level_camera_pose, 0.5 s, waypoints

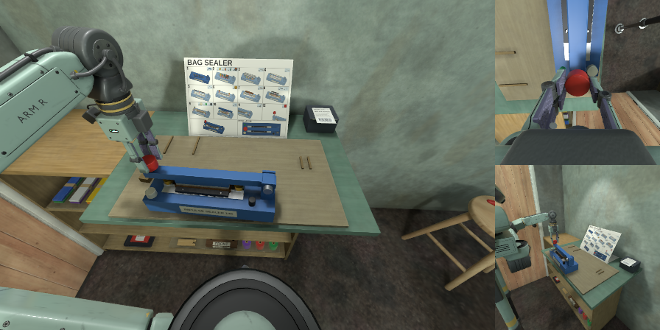R -255 346 346, 0 100 0, -10 0 -99, 39. Base. Camera 518, 0 73 69, 100 0 0
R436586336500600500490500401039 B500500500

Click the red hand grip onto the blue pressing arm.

R436590336500600500490500401027
